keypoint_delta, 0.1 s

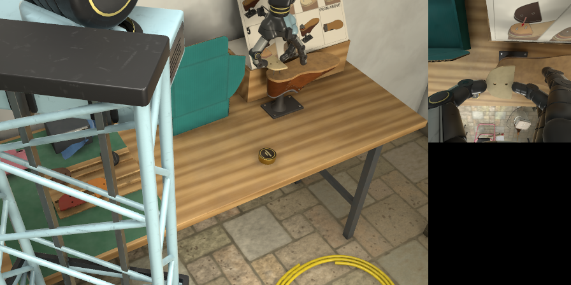R 209 887 1366, 1 100 1, 88 -1 47, 47, tips 0 -37 159, 30 95 176, 0 34 161, -30 95 176. Base. Camera 1095, 1 67 74, 100 -2 0

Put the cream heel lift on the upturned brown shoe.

R512509510516501509490499495t500507497i500500500m500489496r500500500 B500500500
